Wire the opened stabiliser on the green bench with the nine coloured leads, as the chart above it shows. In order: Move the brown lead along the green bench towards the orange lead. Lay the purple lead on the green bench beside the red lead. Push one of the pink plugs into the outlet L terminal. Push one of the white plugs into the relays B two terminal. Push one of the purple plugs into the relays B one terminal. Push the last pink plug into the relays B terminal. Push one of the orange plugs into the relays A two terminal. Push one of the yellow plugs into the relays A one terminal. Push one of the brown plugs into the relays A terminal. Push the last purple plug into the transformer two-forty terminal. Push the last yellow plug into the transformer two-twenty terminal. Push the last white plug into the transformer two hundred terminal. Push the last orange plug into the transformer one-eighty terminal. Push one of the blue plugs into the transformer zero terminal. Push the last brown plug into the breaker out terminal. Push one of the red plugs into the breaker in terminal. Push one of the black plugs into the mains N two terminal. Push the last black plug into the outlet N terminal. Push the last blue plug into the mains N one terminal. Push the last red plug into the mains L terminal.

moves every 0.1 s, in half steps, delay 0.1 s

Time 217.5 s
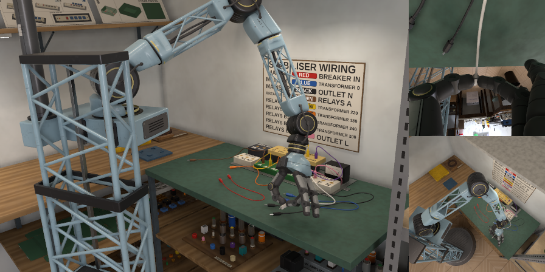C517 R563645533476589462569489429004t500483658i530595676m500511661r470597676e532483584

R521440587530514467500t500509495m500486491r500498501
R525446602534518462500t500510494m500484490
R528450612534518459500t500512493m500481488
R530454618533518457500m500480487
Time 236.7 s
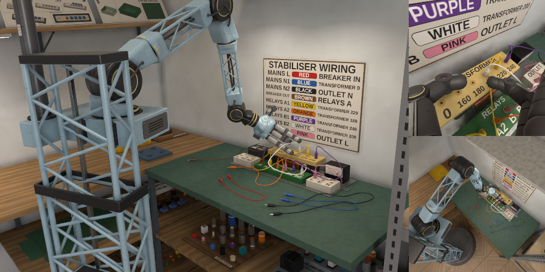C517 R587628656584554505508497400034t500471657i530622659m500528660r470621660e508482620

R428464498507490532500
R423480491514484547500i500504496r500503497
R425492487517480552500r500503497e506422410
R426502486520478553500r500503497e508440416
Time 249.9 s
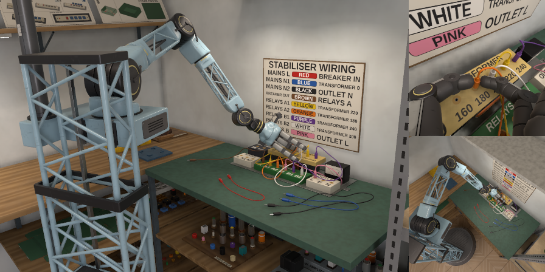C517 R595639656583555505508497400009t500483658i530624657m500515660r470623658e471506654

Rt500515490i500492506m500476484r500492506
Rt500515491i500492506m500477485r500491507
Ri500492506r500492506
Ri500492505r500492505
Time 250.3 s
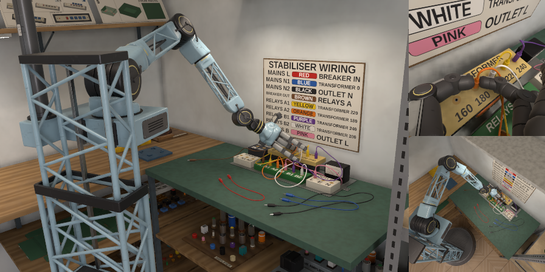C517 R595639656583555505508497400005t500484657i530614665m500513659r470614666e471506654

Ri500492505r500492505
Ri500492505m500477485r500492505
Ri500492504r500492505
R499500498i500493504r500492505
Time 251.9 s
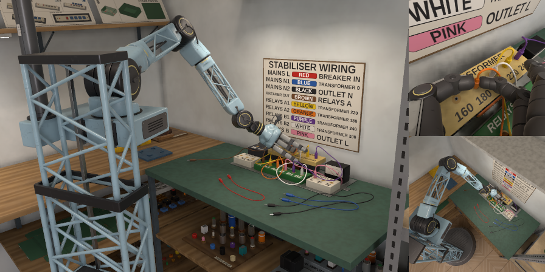C517 R595641656584555505508497400005t500485657i530595676m500513658r470595676e472508654

R499496498
R499494498
hold
hold
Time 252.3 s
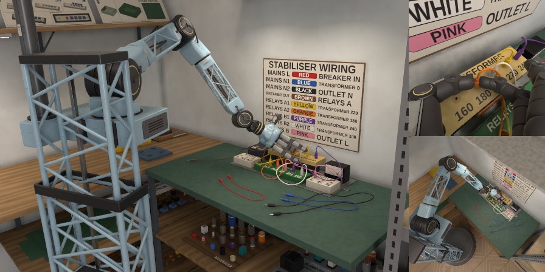C517 R595641656583555505508497400005t500485657i530595676m500513659r470595676e472507654

R499498498t500515491
Rt500510494i500507497m500483490r500507497
Rt500500499i500520489m500497497r500520489
Rt500491502i500522487m500509501
R497496500t500490502i500522485m500511501r500519487
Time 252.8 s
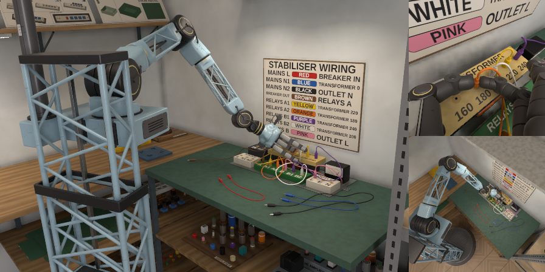C517 R595641656584555505508497400006t500484657i530602673m500513659r470602673e472507654

R493494500t500490502i500514489m500511501r500518485
R483486501t500495500m500505501r500517485e478488504
R470478503t500499499r500514487e465480507
R458466514i500503497e453472508
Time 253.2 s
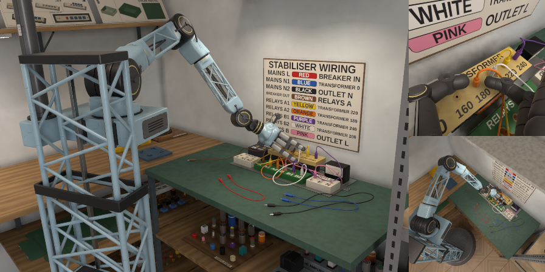C517 R593639656583555505508497400027t500474659i530623659m500524660r470623658e470506654

R455460527500502500500m500499500r500503497
R448454540r500497504
R443450541498502501500r500495505
R450448511499504511500i500504496
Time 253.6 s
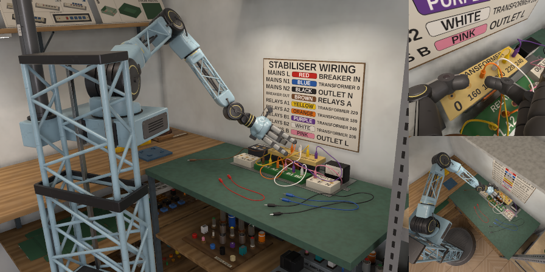C517 R584631661583555505508497400026t500475658i530622660m500523660r470630652e458499656

R467456470499508521500r500497503
R484468439497514532500
R490480425497520542500i500503497
R488488419499524551500
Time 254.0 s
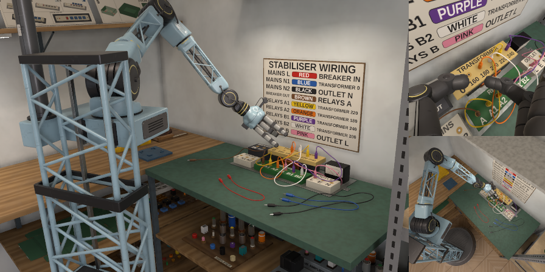C517 R576622657575566500503496400025t500475658i530622660m500523660r470625657e452487653

R491494406500526553500i500503497e529480482
R494500391501526554500e564478471
R496504380504528555500e589480462
R497510378507526555500i500503497e601488458
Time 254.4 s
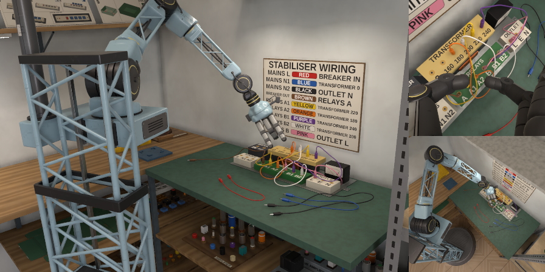C517 R573621638547588489487494401025t500475658i530621660m500523660r470625657e458480648

R499516380509526551500
R499520387509524548500
R500522392511524547500i500503497
R500524394513522546500e619532444
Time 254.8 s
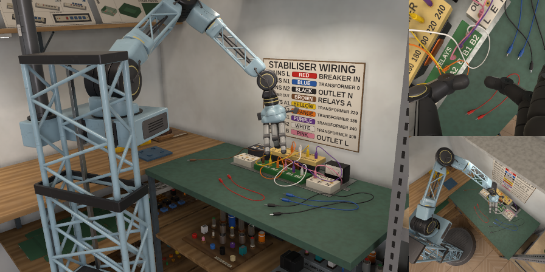C517 R572624615512599489471493404025t500475658i530620661m500523660r470625657e480478638

R500528399514522542500i500503497e612554452
R500532404515522539500i500503497e612556442
R501536409515522539500i500506494e618554424
R502540410518522539500e619556411
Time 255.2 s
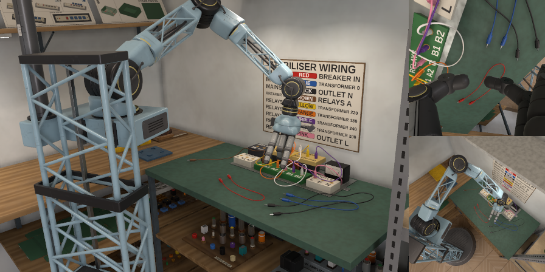C517 R571630595482598498459491409025t500475658i530618663m500523660r470625657e502486628

R501546413518522537500e613566408
R498560416515518529500
R499570423511512521500
R498570448
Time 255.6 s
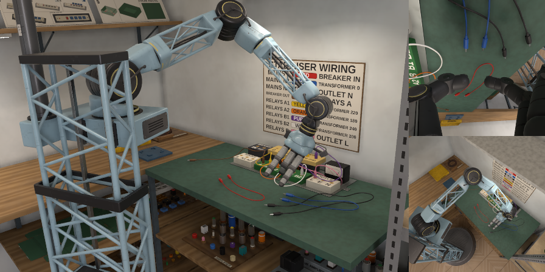C517 R571639578459590513449489415025t500475658i530619662m500523660r470625657e525499611

R499556473502504503500
R497528492
R499508498
R500500500
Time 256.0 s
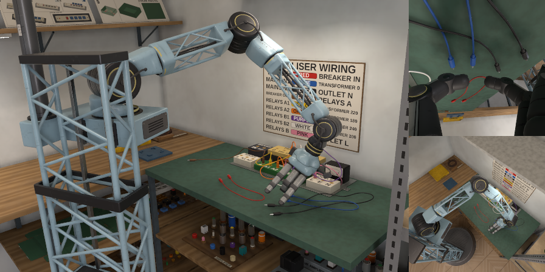C517 R571650570454587517446488416025t500475658i530619662m500523660r470625657e533509603

hold
R503504498
R515514491
R525526483500502500500
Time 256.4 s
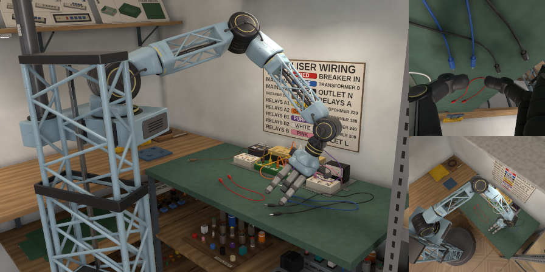C517 R571651570455588517446488416025t500475658i530619662m500523660r470625657e533509603

R529532482500504500500
R525532483502504499500
R514530492
R505528496e506526498
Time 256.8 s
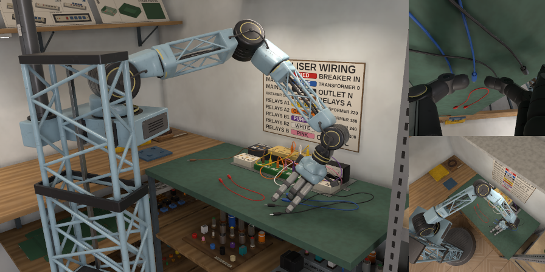C517 R577658567455587518445489417025t500475658i530619662m500523660r470625657e537516599

R498522501
R495512504
R489504509
R480502513
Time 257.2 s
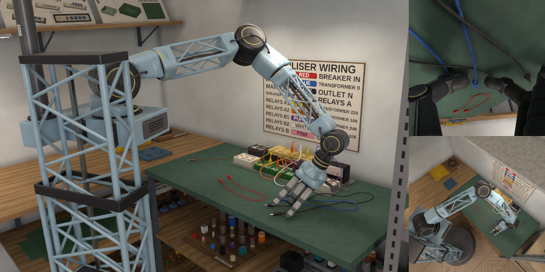C517 R577661567455588518445489418025t500475658i530619662m500523660r470625657e538520599

R478502517
R481502515
R486500508
R491500505
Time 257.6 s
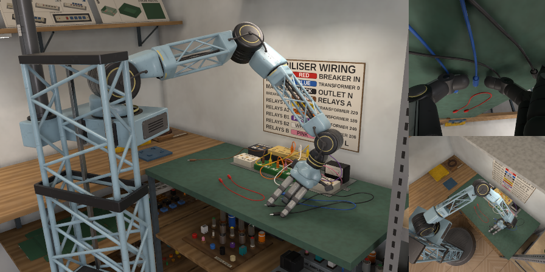C517 R572662570456588518444489418025t500475658i530619662m500523660r470625657e536518601

hold
hold
hold
Rt500502500m500497500
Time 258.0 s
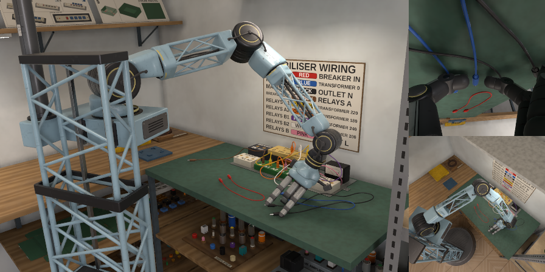C517 R572662570456588518444489418025t500475658i530619662m500523660r470625657e536517602

Rt500505500m500495500
Rm500495500
Rt500504500m500495500
Rt500503500m500495500
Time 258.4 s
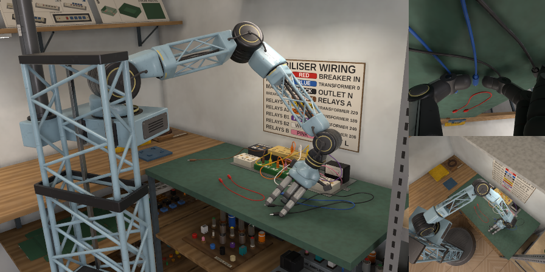C517 R572662570456588518444489418017t500478658i530619662m500518660r470625657e536517602

Rt500503500m500495500
Rt500504500m500495500
Rt500504500m500495500
Rt500504500m500495500
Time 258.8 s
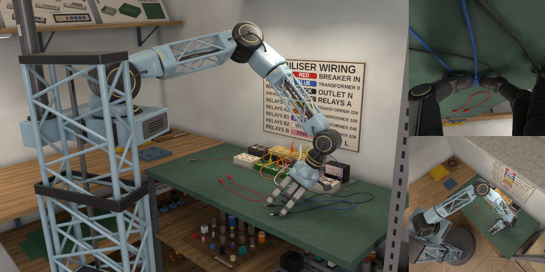C517 R572662570456588518445489418008t500482658i530619662m500513660r470625657e536518602

Rt500505500m500495500
Rt500503498i500505495m500494497r500499501
Rt500504497i500503497m500493496r500496504
R500500500t500505497i500502498m500491495r500494505
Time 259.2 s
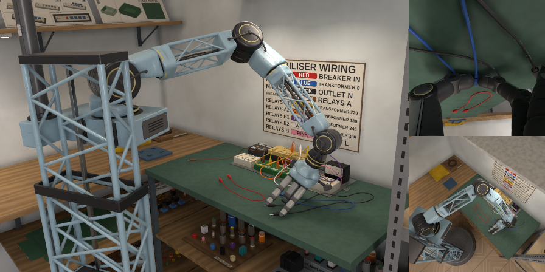C517 R572662570456588518445489418004t500484659i530619662m500511661r470624657e536517602

R500492500i500501499
R500482500t500506497m500490495
R500466500i500501499m500490494r500494504
R498456501t500507496i500499501m500489494r500492506
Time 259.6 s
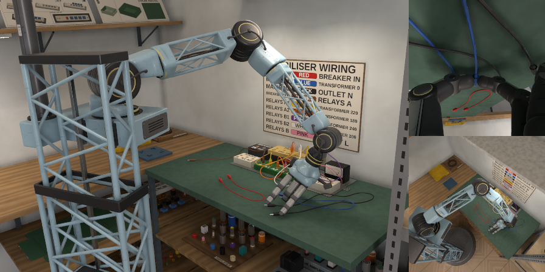C517 R572660570456588518445489418004t500483659i530616665m500510661r470618662e536516602

R500448500i500498502m500488493r500492506
R500452500i500498502r500492505
R500472500t500508495i500497502m500487492r500492505
Ri500496503r500492505
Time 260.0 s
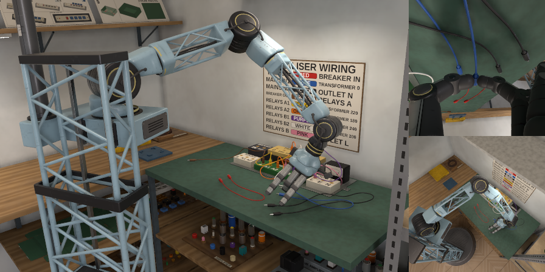C517 R572650570456588518444489418004t500483659i530613667m500510661r470608669e533508602

R500500500i500497502r500492505
hold
hold
R496464505i500499500r500498501e487476510
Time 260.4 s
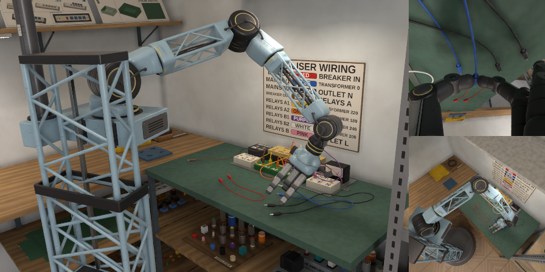C517 R572649570456588518445489418004t500483659i530608670m500510661r470600674e533508602

R491424512e472446519
R485386519t500509494i500497502m500485491e457418523
R478372524t500511493i500494503m500483489r500499500
R478366530498496501500t500512493m500481488
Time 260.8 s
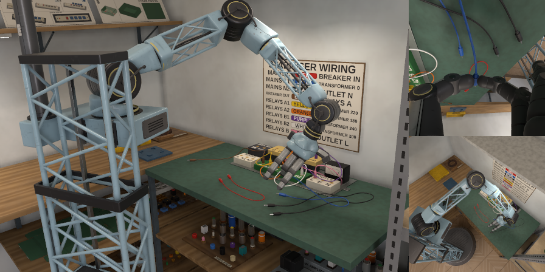C517 R569633573456588518444490418004t500483659i530606671m500510661r470599675e528498605

R473366534500494503500t500513492i500497501m500480487r500499500
R469370539500488503500i500497501r500499500
R469374544500484503500t500514491i500497501m500479486e423418521
R463376554498478501500m500478485r500501499e413420524
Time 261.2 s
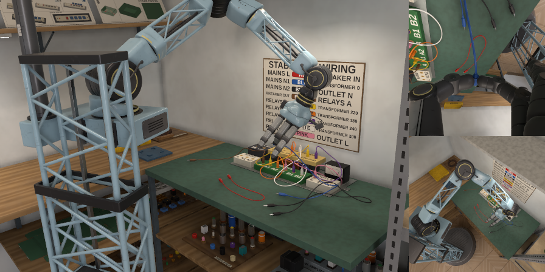C517 R564605580456588516449489415004t500484659i530600674m500510661r470597675e514476609

R458380560499476498500t500515491e401418523
R455392563497474490500t500515490m500477484
R455406563497474482500
R459420562499476476500t500516489i500499501m500476483r500499501
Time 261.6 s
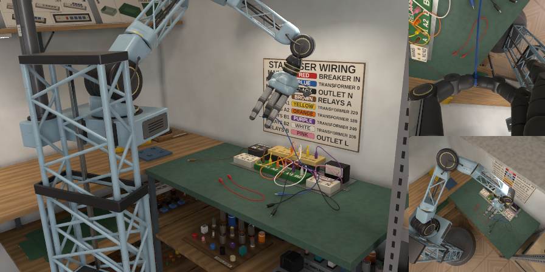C517 R555582592459591507463491407004t500484659i530598675m500510661r470598674e493458613

R463436556502478470500
R465448552506480465500t500515490i500497501m500476484r500497502
R466456554511482461500t500512492i500495502m500481488r500494503
R464462555515482461500t500510494i500495502m500485491
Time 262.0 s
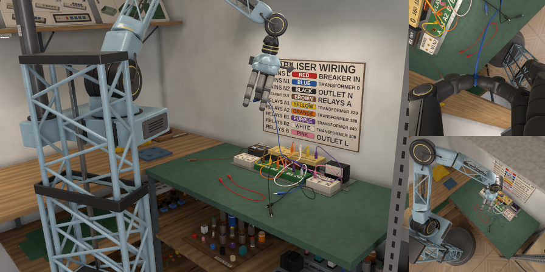C517 R548569604480598505477501403004t500484659i530596676m500510661r470596676e468441610

R465468557518484458500t500511493m500483489r500497501
R468476560521486456500t500513492i500499500m500480487r500500499
R470484566522486453500t500515490i500501500m500478485r500502499
R472496572519486453500t500516489i500502499m500476483
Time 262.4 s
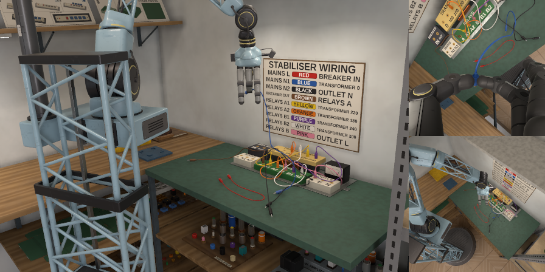C517 R541563616509598519491520402004t500484659i530592677m500510661r470592677e447426594

R476506577513488452500t500517489m500475482
R483516576505490454500
R489524571499494456500
R496530561492498460500
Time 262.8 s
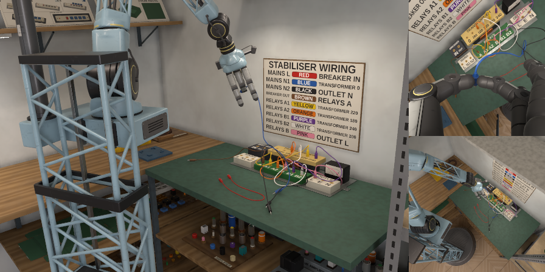C517 R537565632538588528508527404003t500484659i530594676m500510661r470594676e439420580

R501534550488500464500
R505538552485502464500e528524556
R511548557485502461500e541538580
R518558557484504459500e545554601
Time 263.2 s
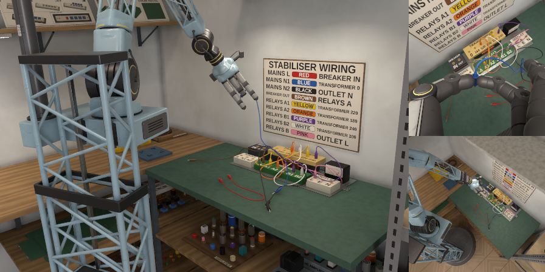C517 R539573644563576520514514402003t500484659i530594676m500510661r470594676e443425593

R523564556485502461500e551568609
R525568549488502464500e559578606
R531570544492502466500e570586598
R539576541495500471500e587592584
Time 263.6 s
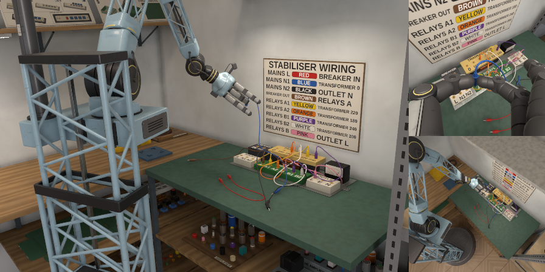C517 R543584653579560513514502401003t500484659i530594676m500510661r470594676e451435609

R544582541499500476500e604596569
R554588537501500482500e597602567
R560594535502500486500e575608568
R567600534503498490500
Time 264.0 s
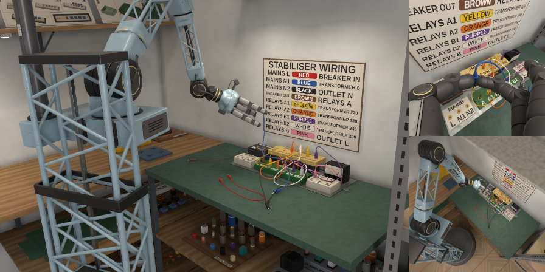C517 R553600661588547511514498401003t500484659i530594676m500510661r470594676e469454625

R574608534
R581606526
R577598522
R567584514
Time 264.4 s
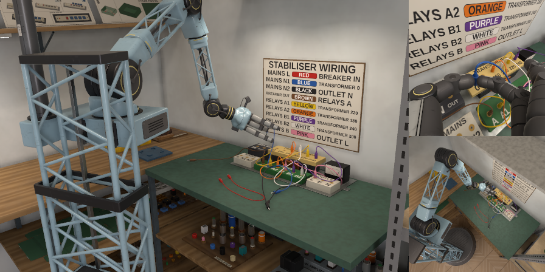C517 R568621669589544512514498401003t500484659i530594676m500510661r470594677e481477637

R554568511
R539546505t500518488m500473482
R518524501
hold
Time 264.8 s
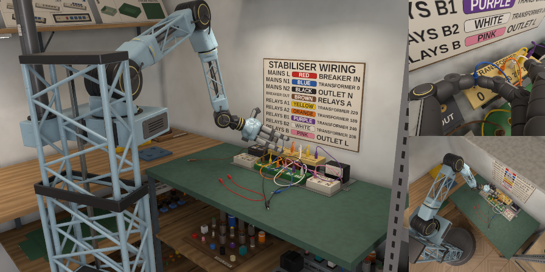C517 R578633671589544512514498401003t500484660i530594676m500510661r470594677e489492640

Rt500516490i500499501m500477485r500499500
R502502499t500513492i500496502m500482489r500496501
Rt500511494i500497501m500486492r500497501
Ri500499500r500500501
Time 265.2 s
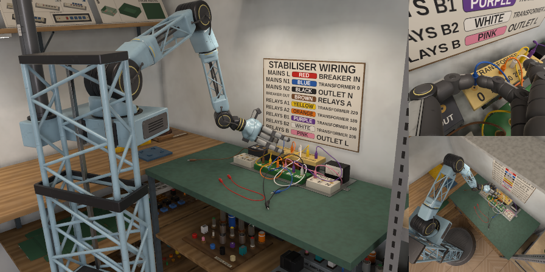C517 R578633671589544512514499401003t500483660i530592677m500510661r470592677e490492640

Ri500502499r500502500
hold
hold
hold
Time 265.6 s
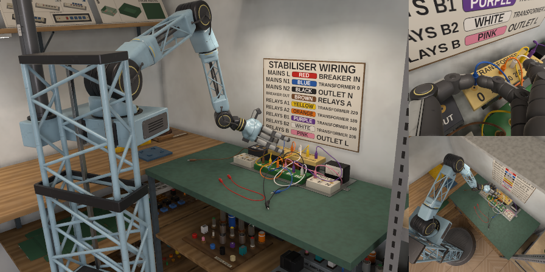C517 R578633671589544512514499401003t500484660i530593677m500510662r470593677e490492640

hold
hold
Ri500501500m500485491r500501499
hold
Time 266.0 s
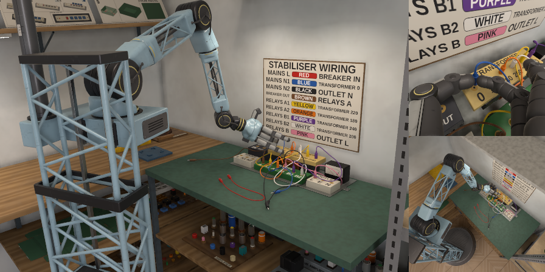C517 R578633671589544512514499401003t500484660i530593677m500510662r470593677e490492640

hold
hold
hold
hold
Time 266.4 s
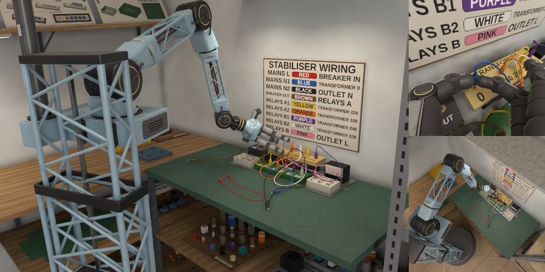C517 R578633671589544512514499401003t500484660i530594677m500510662r470594676e490492640

R500502500507500492500
R500504500510500487500
R500510500507500490500t500511492m500484490
R501510502t500511493m500485491
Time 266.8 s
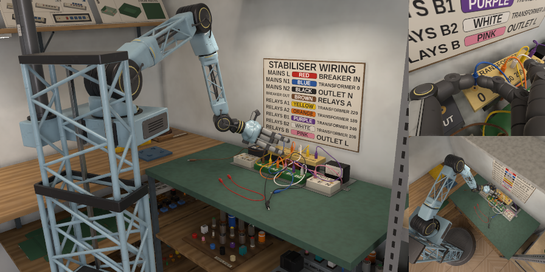C517 R578634671591539514514502401003t500484660i530594677m500510662r470594676e490495641

R499514498500500497500
R500516500
R500516500
R500514500
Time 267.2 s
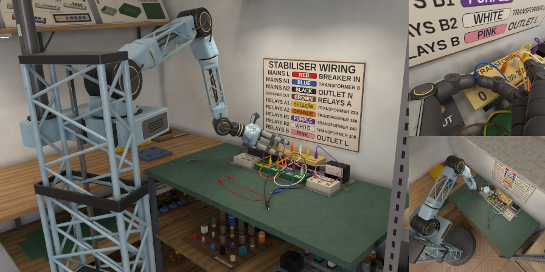C517 R578637671592538514514502401003t500484660i530594677m500510662r470594676e490499642

R499510498t500512492m500483489
Rt500514491m500480487
Rt500515490m500478485
Rt500517489m500476484
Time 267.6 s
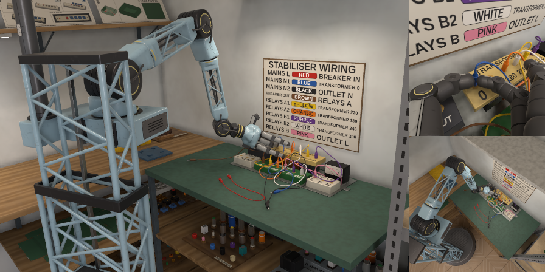C517 R578638671592537514514502401003t500484660i530594677m500510662r470594676e491500643

Rt500518487m500474481
Rt500517488i500503499m500475482r500503499
R500500500t500510493i500513493m500486490r500514493
R502498499500502503500t500500496i500517491m500502496r500517491
R503498500498502507500t500496498i500523485m500508499r500521487
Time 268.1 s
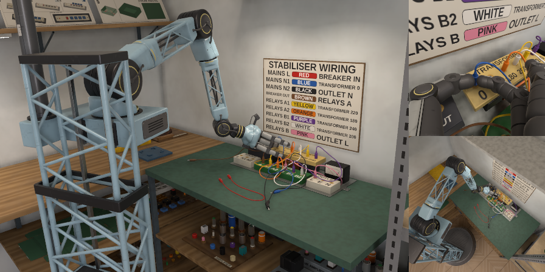C517 R578638671592538514514502401003t500484660i530598675m500510662r470598675e491500643

R506498501497504512500t500495499i500519486m500509499r500520485
R508498501493506518500t500496500i500511491m500508501r500520484
R511500501491508522500i500507494m500503500r500516485
R510500503493508523500r500509491
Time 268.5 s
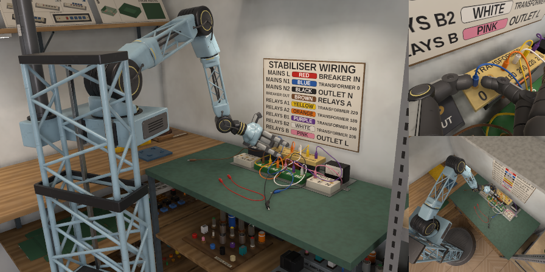C517 R580638671589545510511500401015t500480658i530622660m500518660r470622659e492497641

R506500505495506519500
R502498503r500502499
Rr500502499
R500500500498500501500r500501500
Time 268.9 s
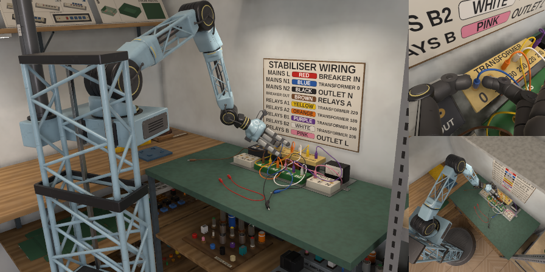C517 R581638672583556505508497400016t500479658i530625657m500519660r470628653e493492638

Rr500498502
Rr500497503
hold
Rt500501500m500499500r500497503
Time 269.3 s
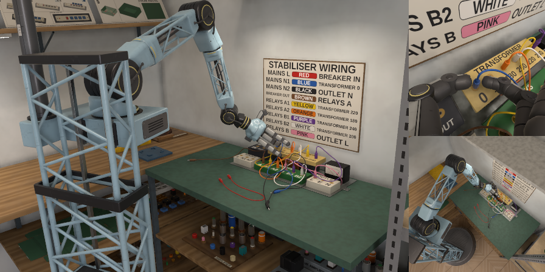C517 R581638672583556504508496400017t500479658i530625657m500519660r470628653e493492638

R499500498t500505500m500496500
R497500500m500495500
Rm500495500
Rt500504500m500495500
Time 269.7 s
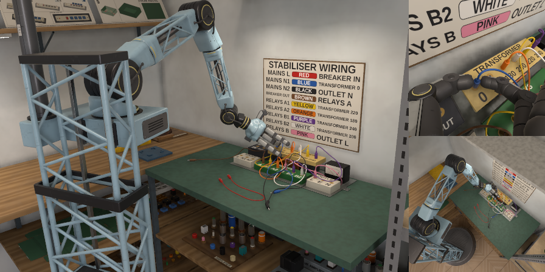C517 R581638672583556504508496400009t500483658i530625657m500515660r470626656e493492638

Rt500504498i500498501m500492496r500497503
Rt500510494i500495504m500483490r500494506
Rt500515490i500493506m500475483r500493506
R500502500i500492506r500492507
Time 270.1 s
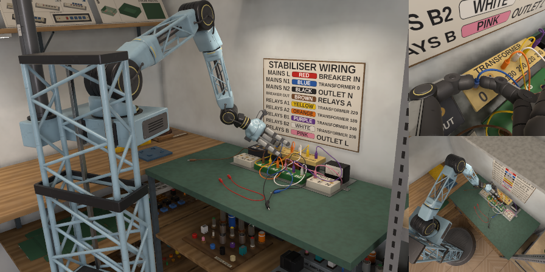C517 R581638672583556504508496400006t500484657i530622659m500513660r470622659e493492638

R500506500i500492506r500492506
R500512500i500492506r500492506
R499516498t500514492i500492505m500476485r500492506
R499520498i500492505r500492505
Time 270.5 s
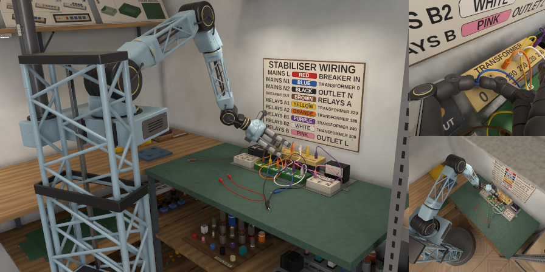C517 R581639672583556504508497400005t500485657i530612666m500513659r470613667e493493638

R499520498i500492505r500493504
R499520498i500492505r500497502
R499516498i500492505r500495503
Ri500492504r500495503
